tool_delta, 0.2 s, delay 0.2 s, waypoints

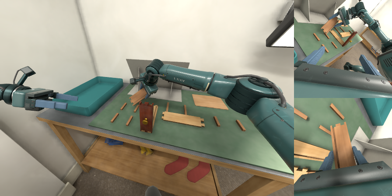R -16 284 513, -24 82 53, -47 -57 67, 57. L -298 213 311, 91 35 23, 35 -33 -88, 110. Base. Camera 408, 0 53 85, 100 0 0

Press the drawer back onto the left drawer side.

R476499484501483469488 L500500500 B500500500
